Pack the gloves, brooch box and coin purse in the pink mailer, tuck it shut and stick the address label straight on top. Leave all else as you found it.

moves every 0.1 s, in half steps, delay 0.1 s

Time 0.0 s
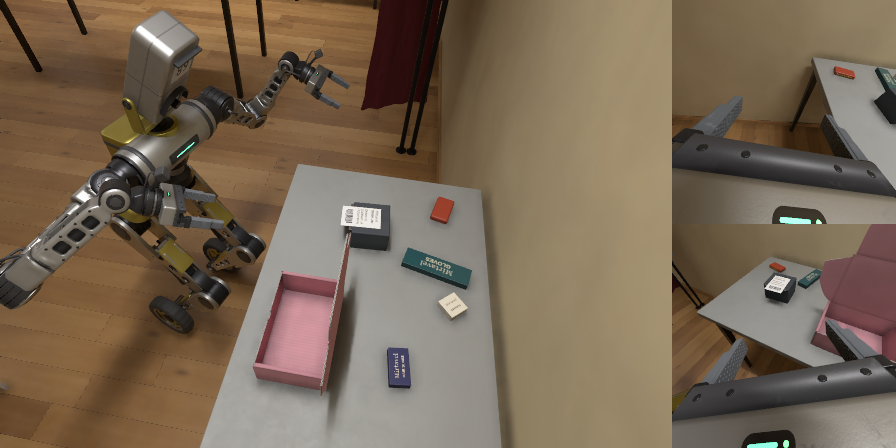C550 R436686412586546524538477410110e335693364 L515704565588540476472505404110e427742587

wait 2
L501500496500502500500
L502498488498504499500
L505498481496506501500e513502494
L506498472496508501500e518502492
L508496467494510500500e520502490
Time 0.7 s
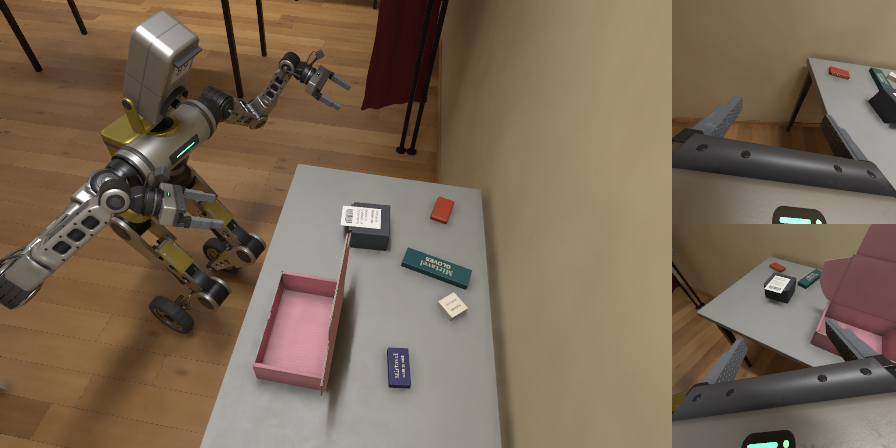C550 R436686412586546524538477410110e335693364 L515704562587540472468503405110e429742587

L507492458494514500500e523502489
L508492450494516500500e528500487
L508490443492518499500e531498486
L508486437491520501500e535498485
L505482432491522501500e540496483
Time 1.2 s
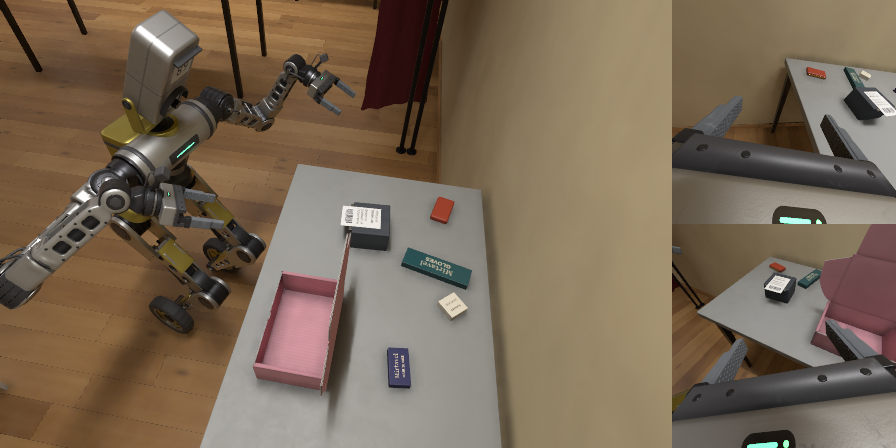C550 R436686412586546524538477410110e335693364 L517701549582538457455497411110e435742584

L501478426492524499500e544494480
L497474420494526500500e545492480
L494472417494528500500e546486478
L490470416494530500500e547484476
L484466414496530499500e549482475
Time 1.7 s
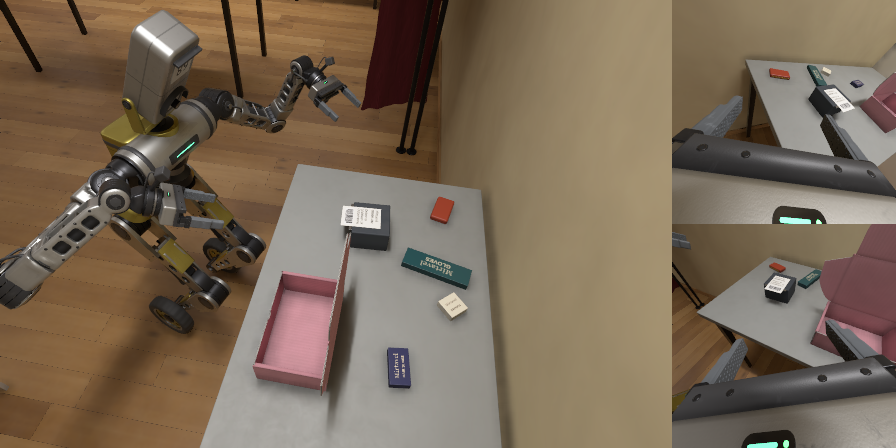C550 R436686412586546524538477410110e335693364 L517695528569534437435492424110e447740579

L478464413498532499500e551476476
L471462415501532498500e551470478
L466462418501532498500e549466477
L463462419503532499500e547462476
L459464424507530498500e547456476
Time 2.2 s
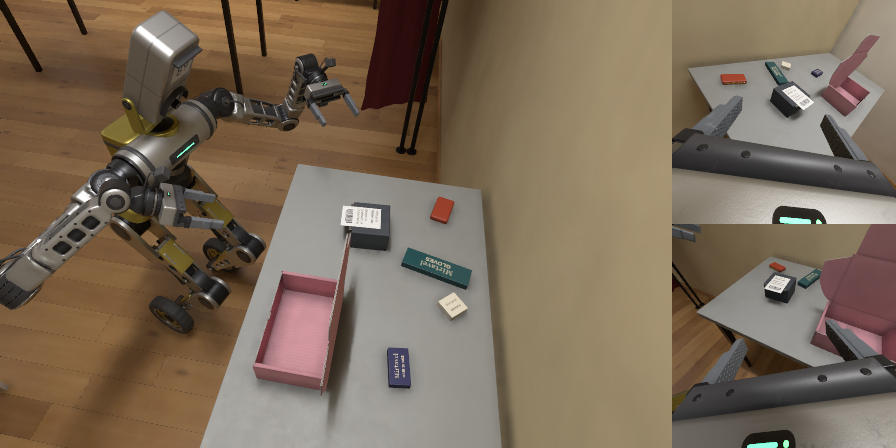C550 R436686412586546524538477410110e335694364 L510685505548534419416492447110e461733572

L455466431510530497500e544452480
L451468436511528498500e540446483
L451470442511526498500e536442483
L451474448513524498500e531442484
L450480455516522497500e526440486
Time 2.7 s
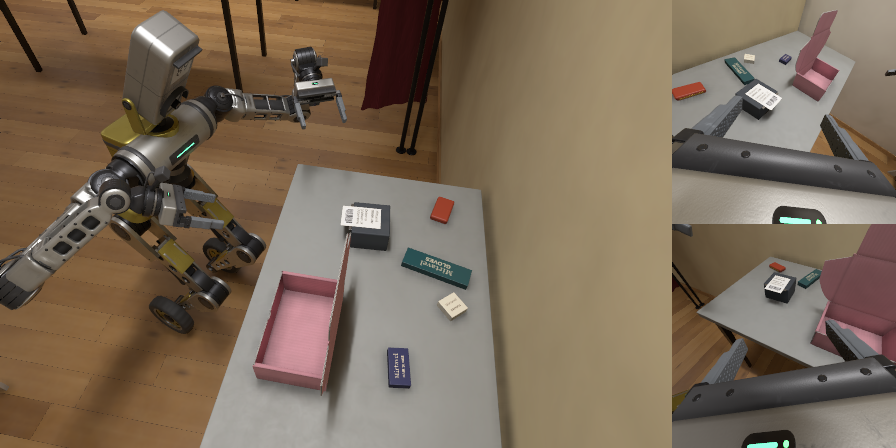C550 R436686412586546524538477410110e336694364 L496676485525544413404498472110e474715566

L452482463518520498500e522436493
Re497498501 L455486471520518499500e517434495
L459488477520514499500e512434496
L462490482520510499500e508432496
L467494490522508499500e504436501
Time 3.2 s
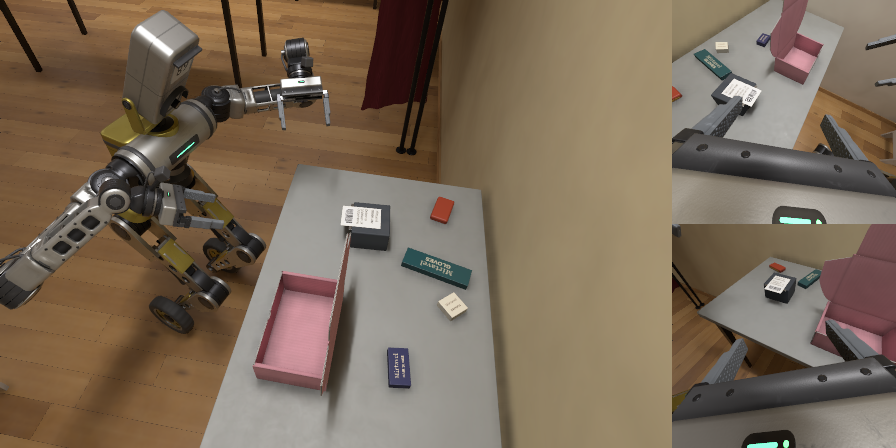C550 R436686412586546524538477410110e335693364 L485672478514557419401504486110e478701564

Re500500500 L472494496521506501500e499438504
L476494502519504500500e493438508
L480496503519500500500e490444509
L482494508518498502500e488446509
L485494512516496502500e485450512
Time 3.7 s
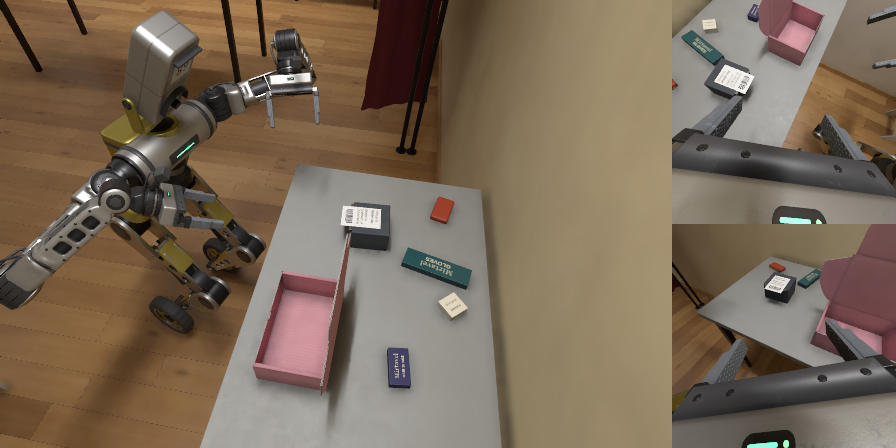C550 R436686412586546524538477410110e336694364 L478671478511573433401505489110e477681566

L488494515515494501500e482454515
L491496518514494503500e480456514
L493494519513494505500e480460514
L495492519511492504500e478462513
L495492519509490503500e477466515
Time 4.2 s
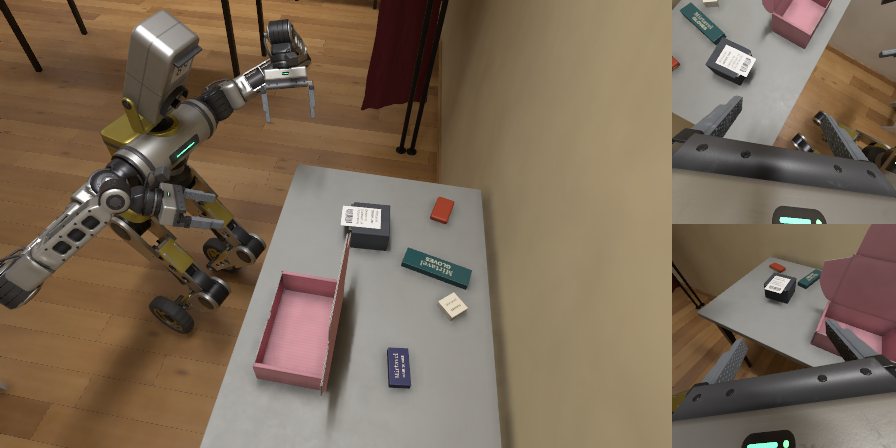C550 R436686412586546524538477410110e335693364 L475669482512581442401504485110e473672569

L495492519508492503500e477472515
L497492520508492503500e480476514
L498494518507492505500e481478512
L498494518505492504500e481480512
L498494516503492503500e483486513
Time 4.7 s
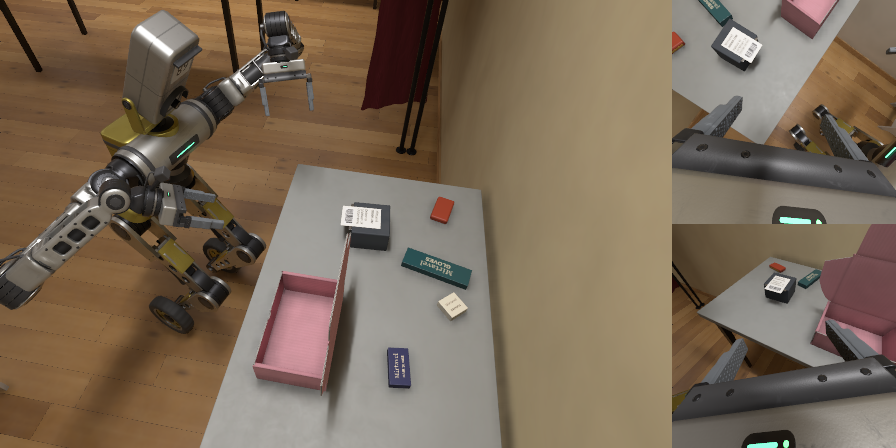C550 R436686412586546524538477410110e335694364 L474667488514585449403502476110e466663574

L499494515503494503500e486488510
L500494513503494503500e487488508
L498494512e488492509
L498496510502496501500e491494507
L500498506e494496504
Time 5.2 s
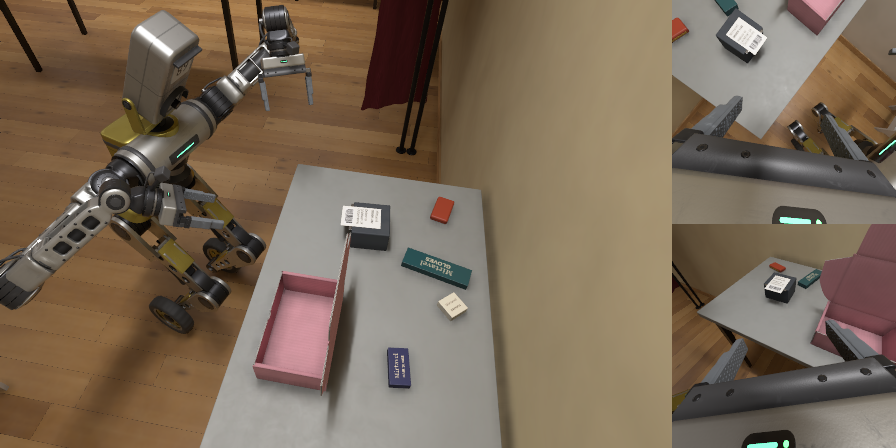C550 R436686412586546524538477410110e336694364 L474666491515586452404501472110e463661576

L499498502499498502500e495496502
hold
L499500502500500500500
hold
L500500500
hold
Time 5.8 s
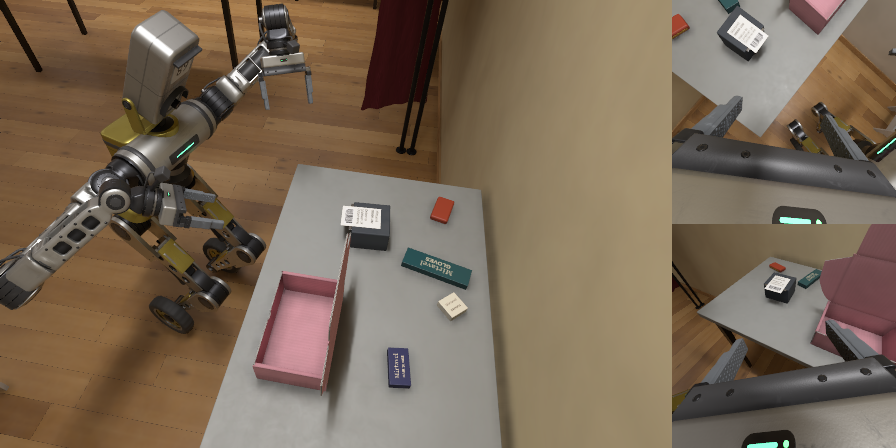C550 R436686412586546524538477410110e335694364 L474665492515587452404500471110e462660577

R500496500e497494501 L501496498
R500484500e497482501 L500484500e501484498
R500468500e500468500 L500468500e501470498
R500454500e510466497 L500454500e501458498
R500446500e517464495 L500446500e499450496
R500454500e507460498 L500454500e501454498
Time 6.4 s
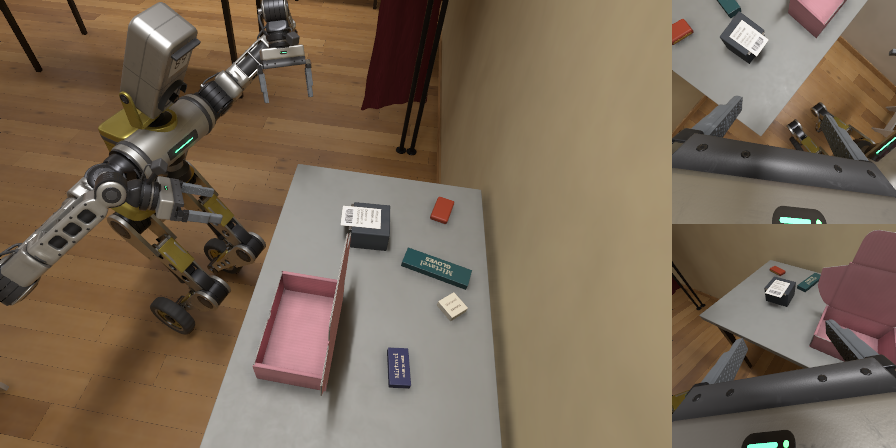C550 R436679412586546524538477410110e336688364 L474659492515587452404500471110e462654576

R500456500e500456500 L500458500e500456500
R500458500e497454501 L500458500e500456500
R500458500e498456499 L500456500e500456500
R500464500e490452503 L500464500e499460502
R500478500e483456505 L500478500e501472504
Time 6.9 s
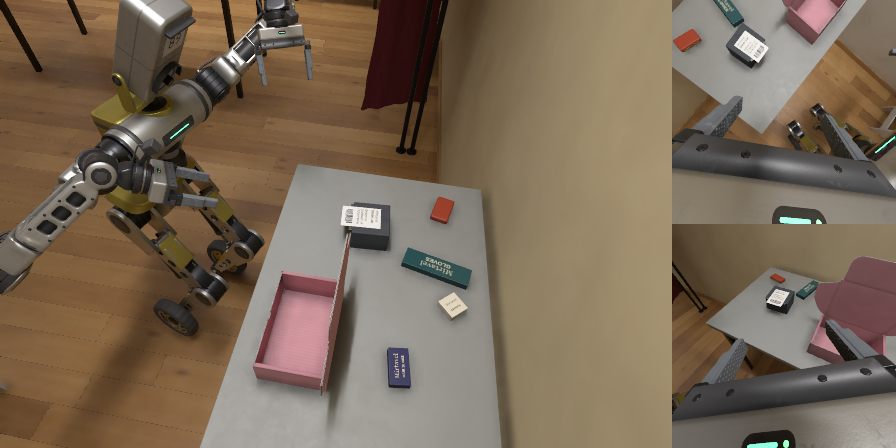C550 R436667412586546524538477410110e337677363 L474646492515587452404500471110e462642576

R500492500
hold
hold
L500498500
hold
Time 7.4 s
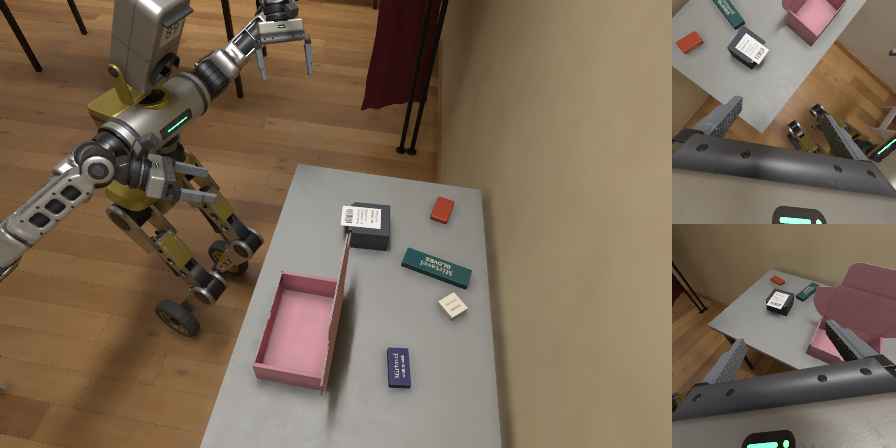C550 R436664412585546524538477410110e335671364 L474644492515587452404500471110e462638576

B499500498
B497500490
B495500478
B492500465
R498500499 B489501453
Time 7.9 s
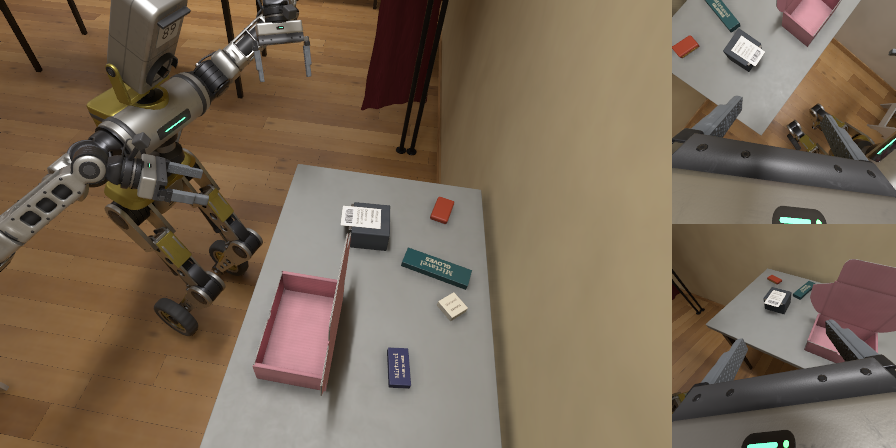C550 R431664410586546520534477409110e330671366 L473643488512586451403500475110e463638574

B486501443
L498500499 B484501436
R498500499 L499500497 B482501430
B481501425
B481501423
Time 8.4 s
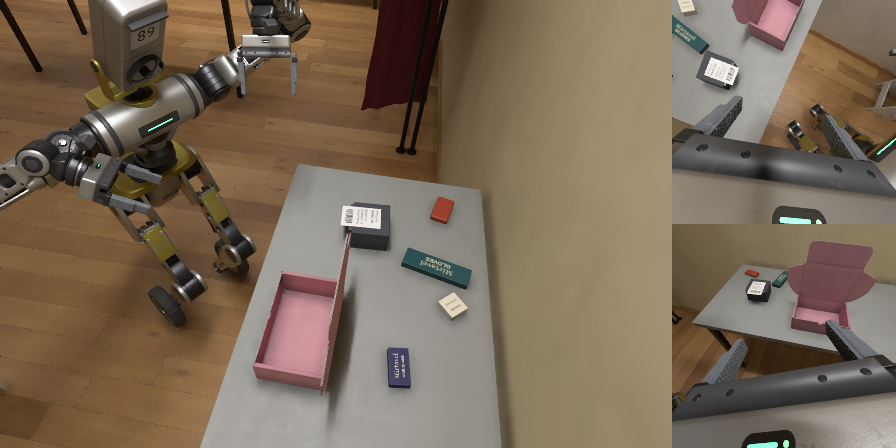C550 R404664404589546500511477403110e297671383 L463644470501587450400500498110e473638557

B481501424
B482501426
B483501430
B484501436
B486501444
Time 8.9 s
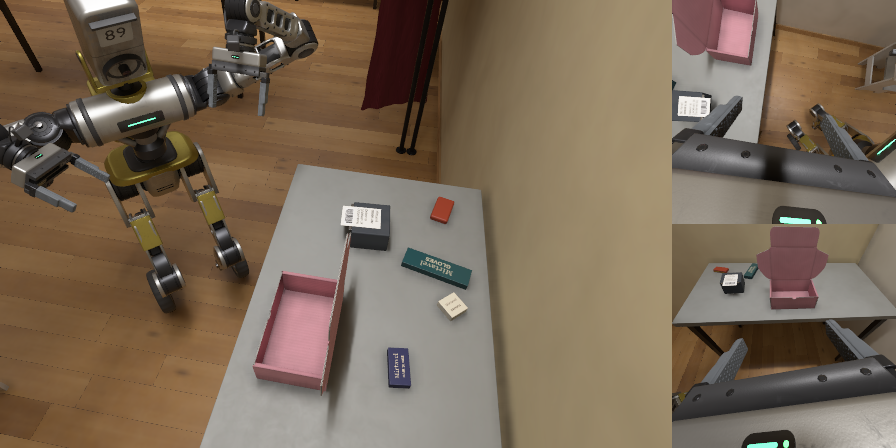C550 R371664404585546475484477404110e262671415 L445644452487587452403500526110e480638532

B489501454
L502500501 B492501465
R503500499 B494500477
B497500489
R503500499 L502500501 B503500497
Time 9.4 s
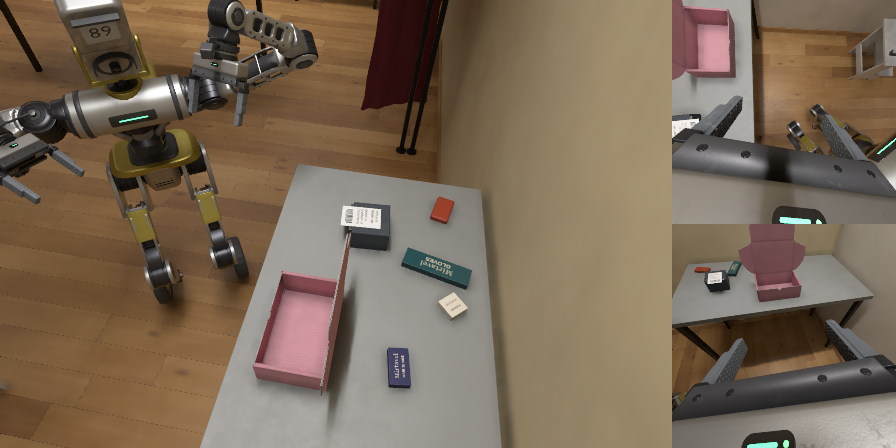C550 R355664408581546464471477407110e247671436 L435644445480587454408500539110e481638518

B512500500
B521500499
B531500498
B539500496
B547500496
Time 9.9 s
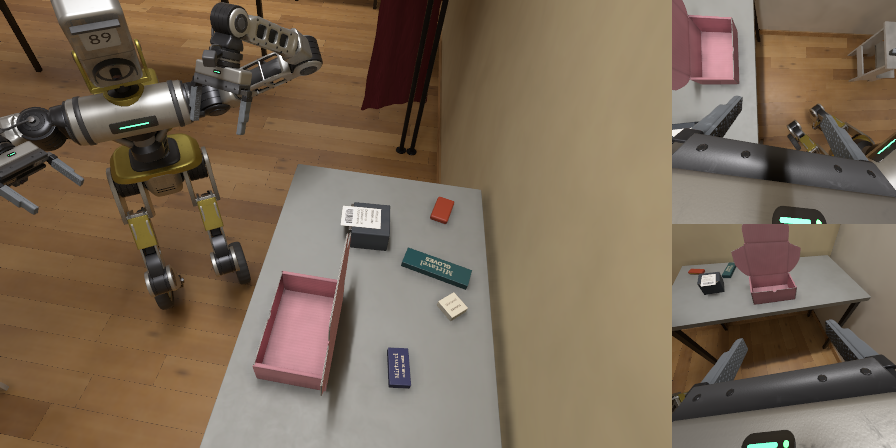C550 R359664399581546463471477407110e250672429 L439643435480586454408500539110e484638510

B553499495
B559499495
B564500495
B567500495
B568500494
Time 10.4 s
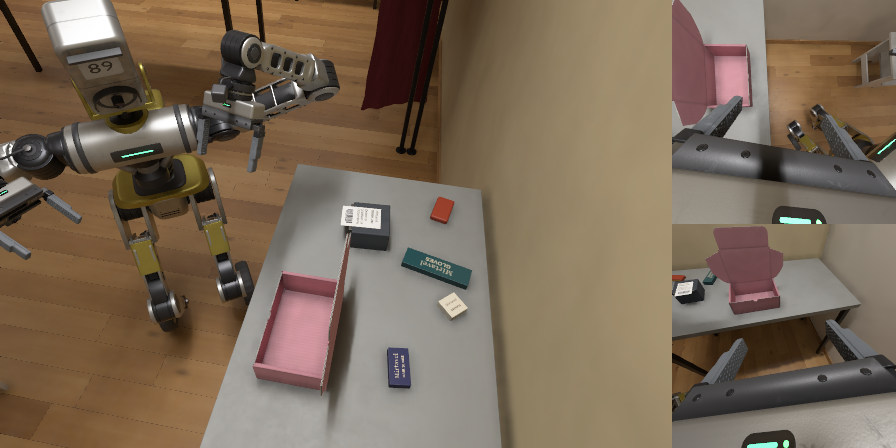C550 R370664366580546461469477408110e263672397 L451644401479586454409500541110e498638473

B569499494
B568499494
B566500494
B562500495
B557500496
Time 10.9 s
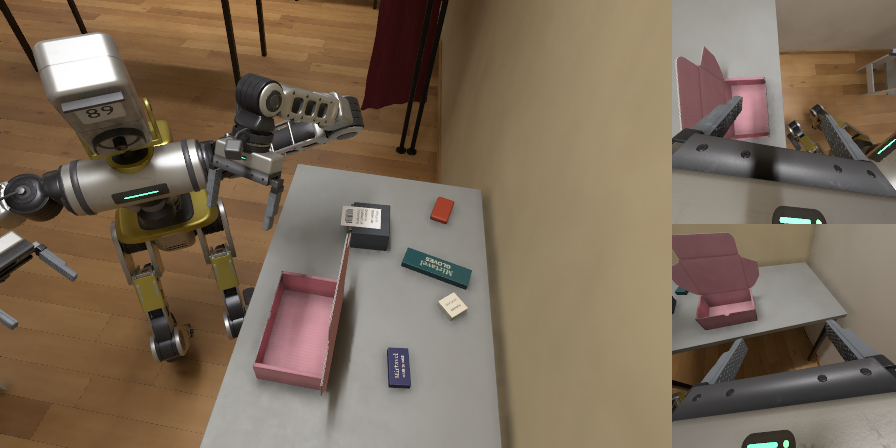C550 R380664335579546460467477408110e272672371 L462644368478587455410500543110e509638443

B551500496
B544500496
B536500497
B527500498
B518500498
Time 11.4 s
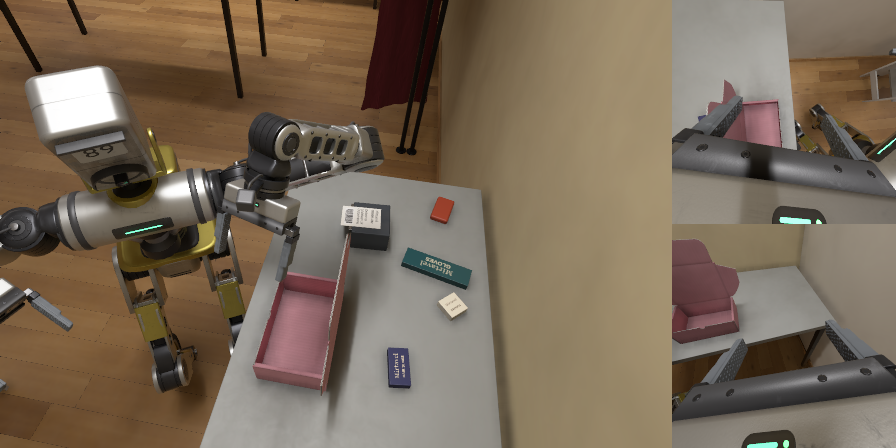C550 R387664312579546459466477409110e280672348 L469644344478587455410500544110e518638416

B509500499
B502500505
B499500518
B499500533
L502500501 B500500547
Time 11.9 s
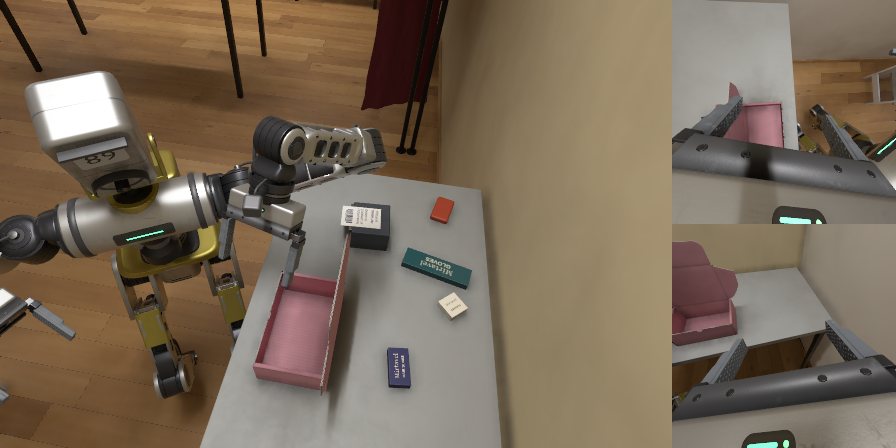C550 R391664310580546461469477408110e283672341 L472643344479587454409500542110e519638414

B501500559
R502500501 B501500567
L501500503500498500500 B500500571
B500500570
B500500567
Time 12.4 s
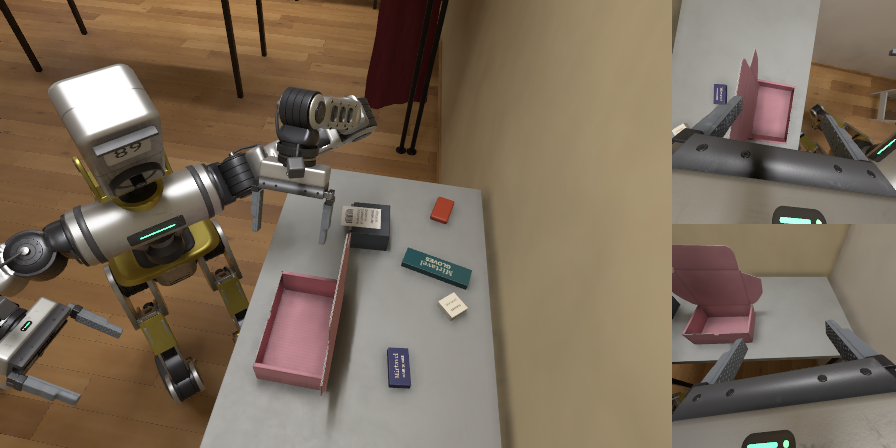C550 R415664311587546481491477403110e301672318 L486644364491587451402500518110e515638441

B500500559
B500500549
L499500497 B500500535
R498500499 B500500520
hold
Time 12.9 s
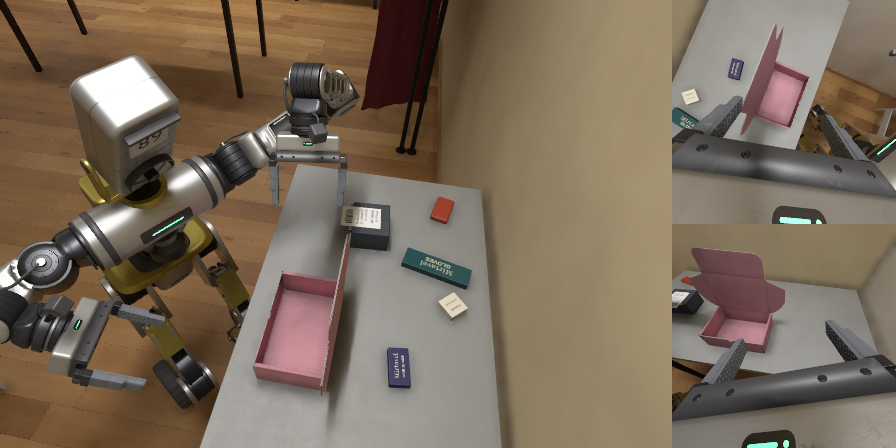C550 R433664316589546498509477403110e322672300 L492643381500586450400500500110e506638465

R498500499 L499500497500502500500
hold
hold
hold
L524504498500494500500
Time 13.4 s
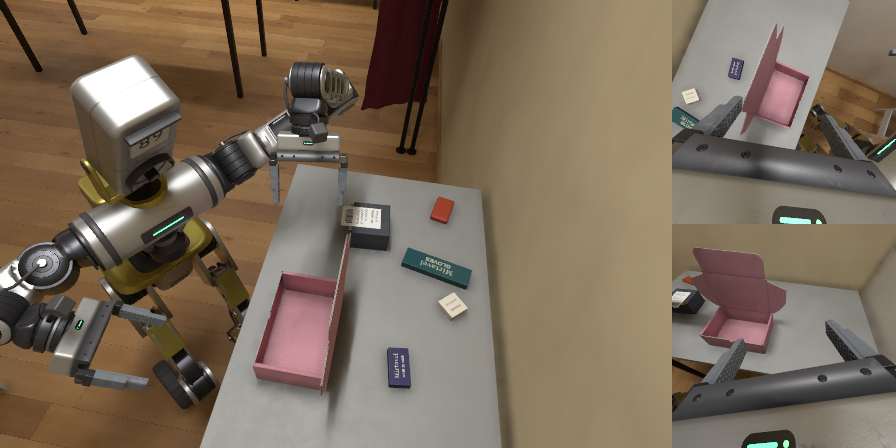C550 R433664316589546498510477403110e322672300 L492644381500586450400500500110e505638466

L551510495501486503500
L574520495503480503500
L590530498503474503491
L595540507501472503500
L595550513501472503495
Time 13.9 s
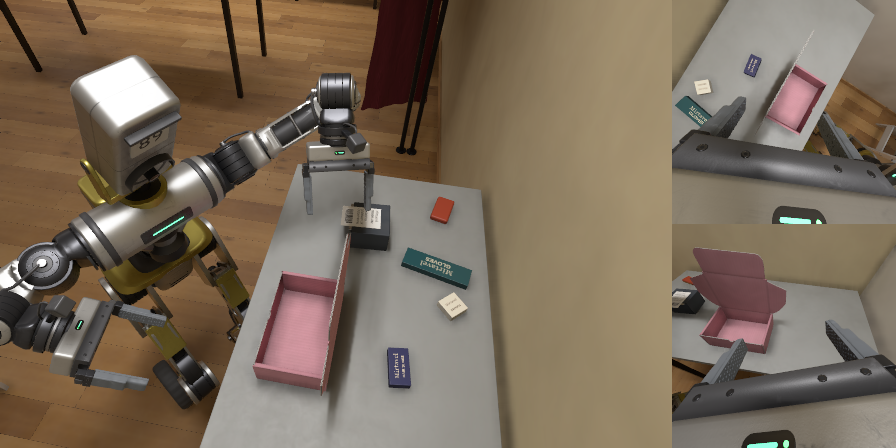C550 R433664316589546498510477403110e322672300 L509649380506587452401498483101e507641466

L592556516504470501500
L588560521504470501492
L584562526502472501500e500530523
L581566529502472501500e498528525
L578568532502472501500e499530521
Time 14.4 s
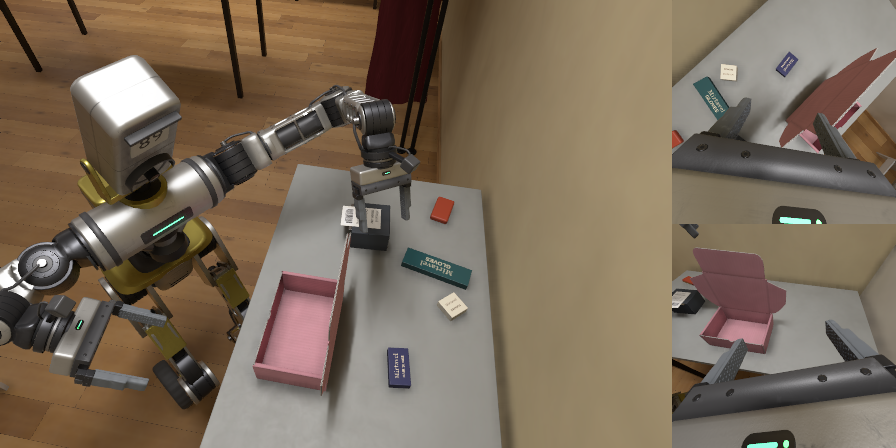C550 R433664316589546498510477403110e322671300 L534665386517589457409496458088e508650470

L575570533502470501496e496528522
L572572537503470499500
L567574539503472499500
L564576540503472499500
L564576540503472499500
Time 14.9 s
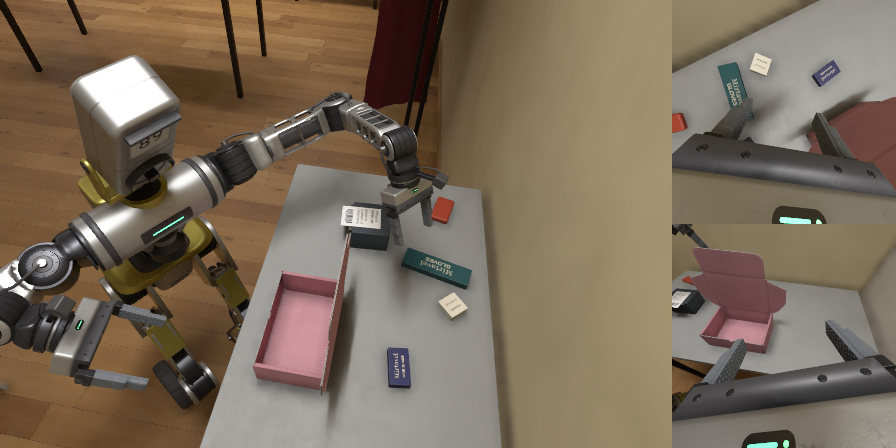C550 R433664316589546498510477403110e322672300 L553684396527590465424497435084e508658476

L562578541501472498500
L559580543501472498500
L557582542501472498500
L554582539501472498500
L548586537501472498500
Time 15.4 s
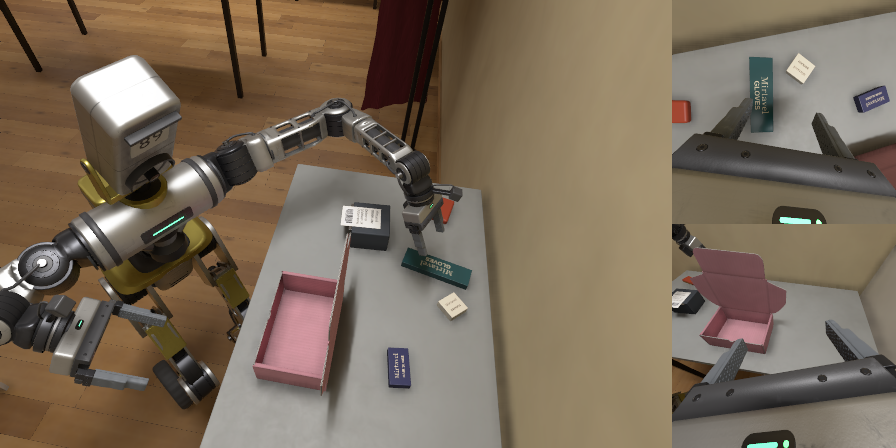C550 R433664316589546498510477403110e322672300 L570706407536590474444499417084e507664479

L542586530501474498500
L532580518501480498500
L519570505501490498500e511504483
L511556498499496497500e507498488
L508542496e506500489
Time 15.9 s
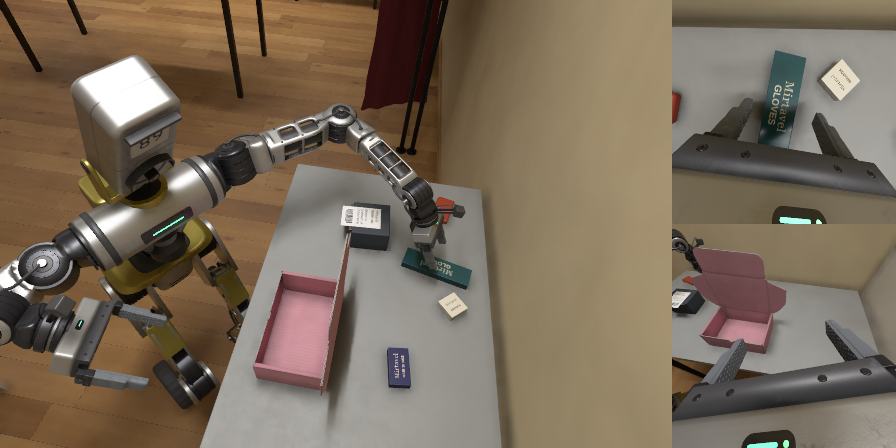C550 R433664316589546498510477403110e322672300 L579729412541589481459500409084e509667476

L505524498500500500500e505506493
Le501504498
hold
hold
hold
hold
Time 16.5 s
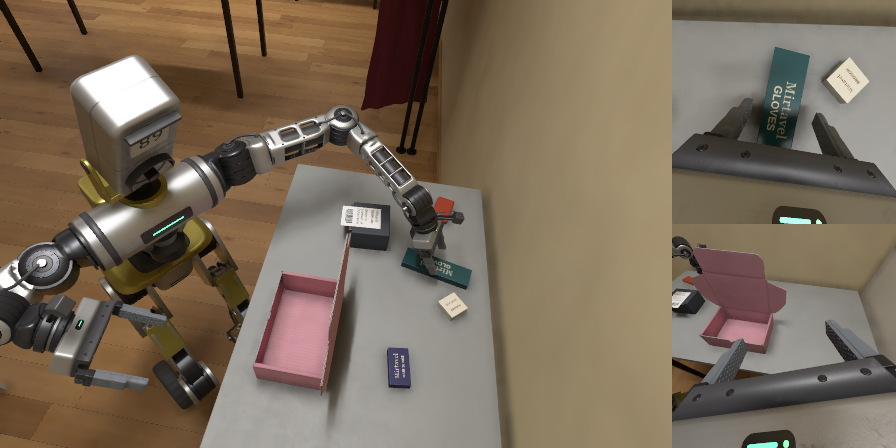C550 R433664316589546498510477403110e322671300 L579732412541589481459500409084e510668475

L501514498
L503528499
L505536498
L505534498
L505530498
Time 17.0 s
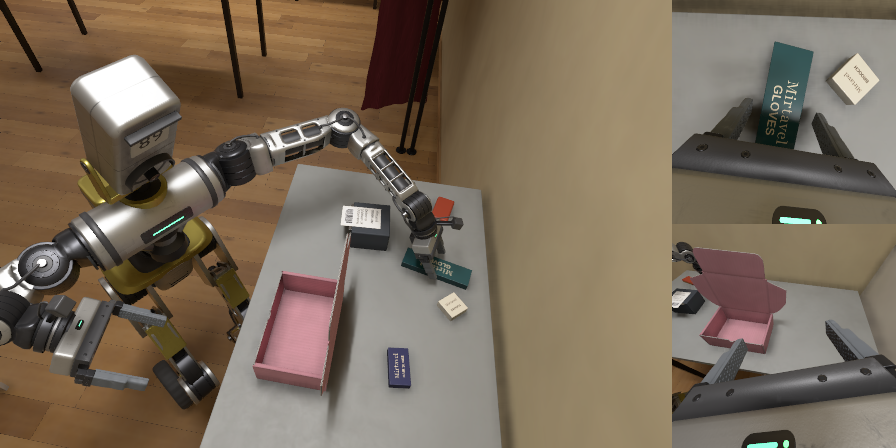C550 R433664316589546498510477403110e322671300 L580738411541589481459500409084e510668473

L504522499
L502512501
L500504500
hold
L500500500500500500473
hold
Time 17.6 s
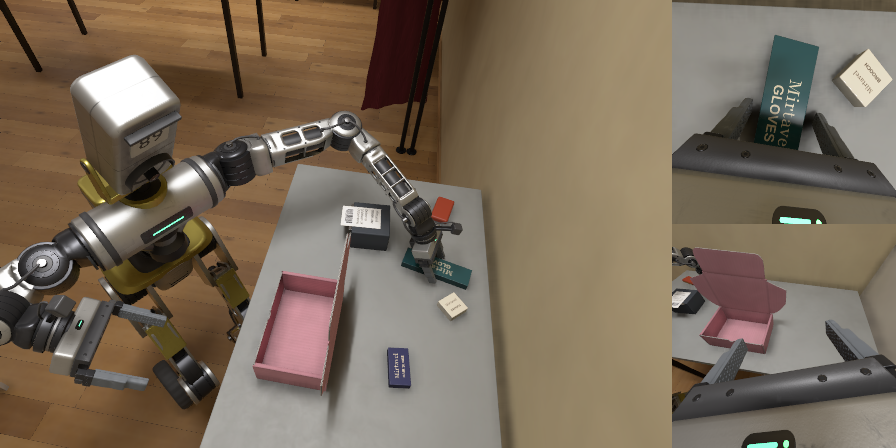C550 R433664316589546498510477403110e322671300 L581742411541589481459500409084e511669471

hold
L500500500500500500497
hold
hold
L500500500500500500490
L500500500500500500490
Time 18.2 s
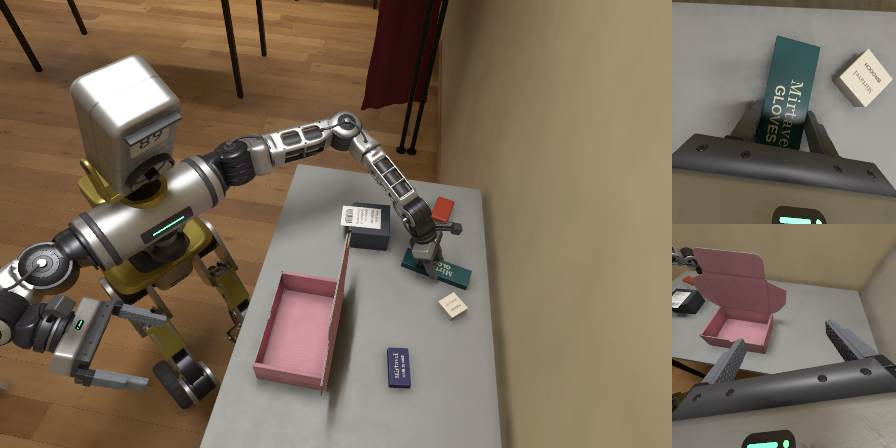C550 R433664316589546498510477403110e322671300 L581742411541589481459500409056e511669471

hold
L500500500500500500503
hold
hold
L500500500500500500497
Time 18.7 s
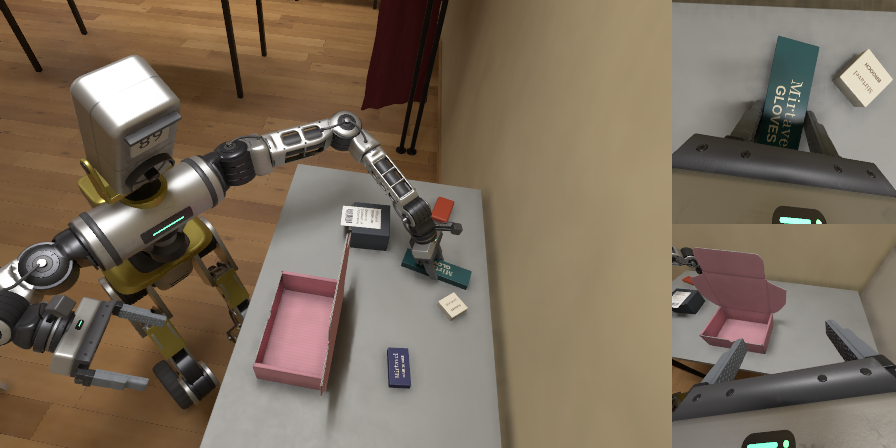C550 R433664316589546498510477403110e322671300 L581742411541589481459500409057e511669471

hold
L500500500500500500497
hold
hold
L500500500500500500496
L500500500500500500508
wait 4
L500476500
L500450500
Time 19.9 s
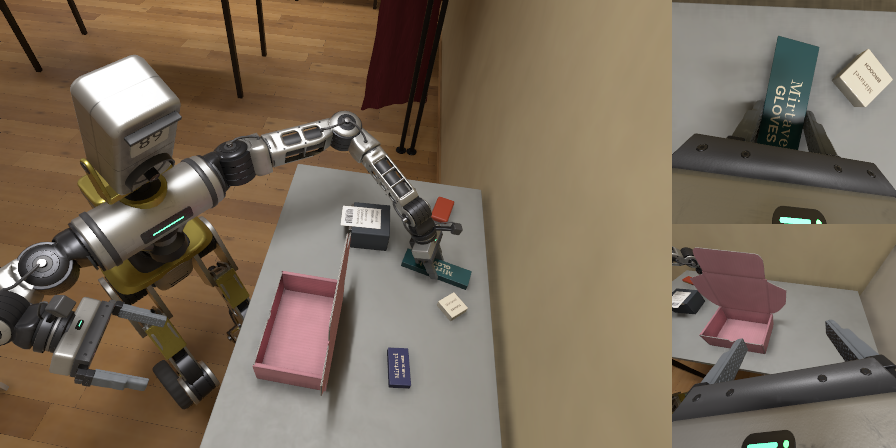C550 R433664316589546498510477403110e322671300 L581741411541589482459500409054e511669471

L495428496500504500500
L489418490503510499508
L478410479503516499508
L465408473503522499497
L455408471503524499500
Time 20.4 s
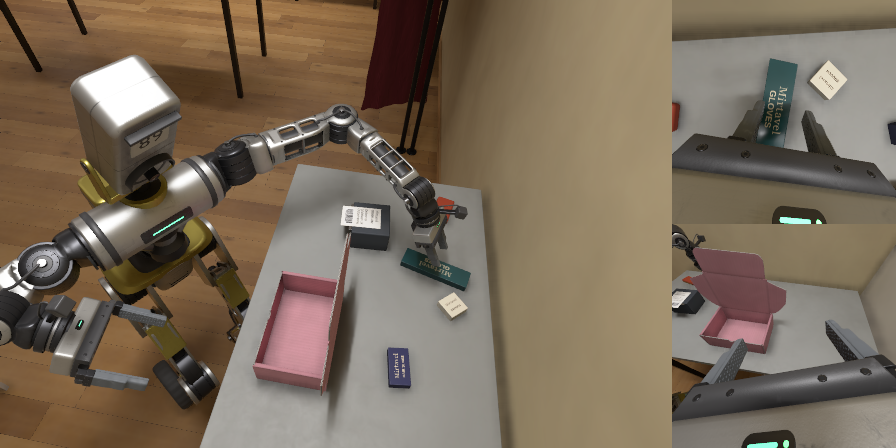C550 R433664316589546498510477403110e322671300 L576718407540589478449502414050e509666476

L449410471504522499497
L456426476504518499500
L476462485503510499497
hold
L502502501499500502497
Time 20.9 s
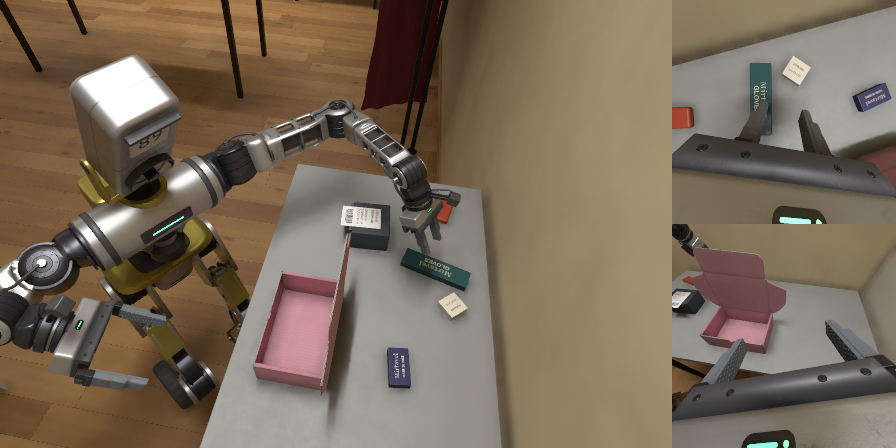C550 R433664316589546498510477403110e322671300 L567703402538589475438505421044e508663476

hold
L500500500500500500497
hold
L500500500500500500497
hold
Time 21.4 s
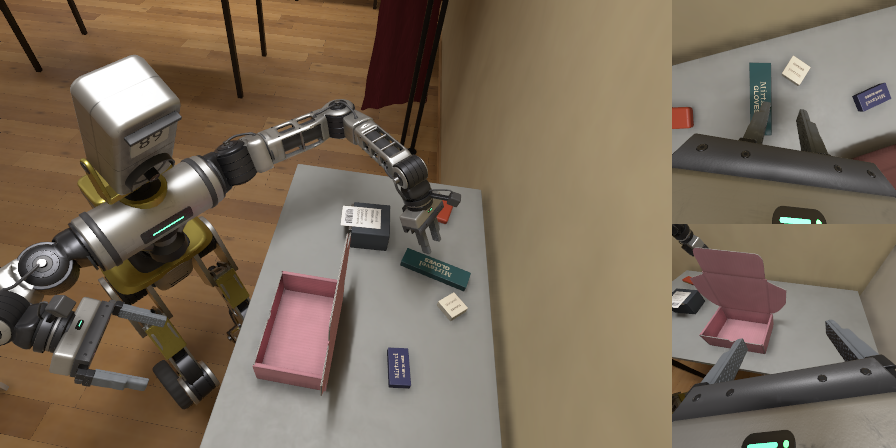C550 R433664316589546498510477403110e322671300 L567703402538589475438504421035e508663476

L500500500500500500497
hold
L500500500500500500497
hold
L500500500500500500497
